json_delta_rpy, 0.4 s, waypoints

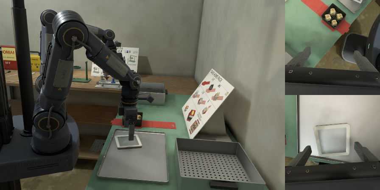R 366 -218 60, 0 0 -100, -13 -99 0, 110. L 409 175 214, 10 -46 -88, -98 -21 0, 110. Base. Camera 79 -1072 507, 35 89 -30, 93 -36 5

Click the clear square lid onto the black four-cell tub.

{"right": {"position": {"x": -0.5, "y": -1.0, "z": -41.2}, "rotation": {"roll": 0.0, "pitch": 0.5, "yaw": -0.1}}, "left": {"position": {"x": 0.2, "y": -0.2, "z": -0.1}}, "base": {"forward": 0.0, "left": -0.1, "turn_left": 0.0}}
